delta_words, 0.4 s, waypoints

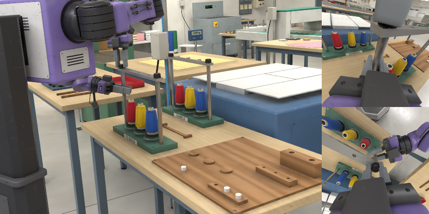R -179 254 1747, 0 100 0, -95 0 32, 24. L -160 366 1746, 97 22 -9, -10 0 -100, 20. Base. Camera 534, -1 25 97, 100 6 0

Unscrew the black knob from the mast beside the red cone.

R right 1 up 1 away 2 ccw 41 close 24 L right 0 tipaway 0 close 20 B500500500
